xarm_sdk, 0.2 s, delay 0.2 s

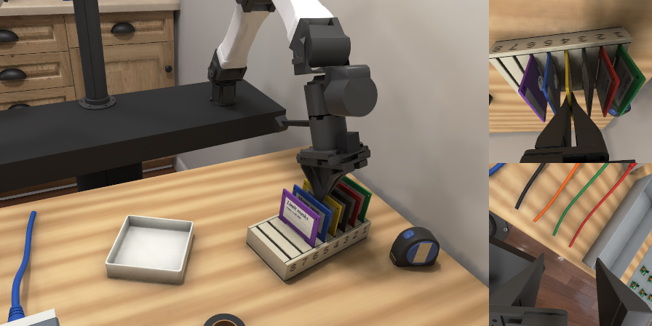R 226 -409 1004, 39 -16 -91, 45 -83 34, 75. L 537 236 896, 42 4 -91, -9 100 1, 2. Camera 959 -199 1325, -71 46 -54, 50 86 8
right.set_servo_cartesian([226.4, -408.8, 1003.9, 159.5, -14.3, 33.7])
right.set_gripper_position(850)
left.set_servo_cartesian([537.1, 235.9, 895.6, 179.6, 25.0, -175.1])
left.set_gripper_position(27)

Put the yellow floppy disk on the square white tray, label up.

left.set_servo_cartesian([537.9, 235.8, 969.8, 179.8, 25.0, -174.7])
left.set_gripper_position(1)
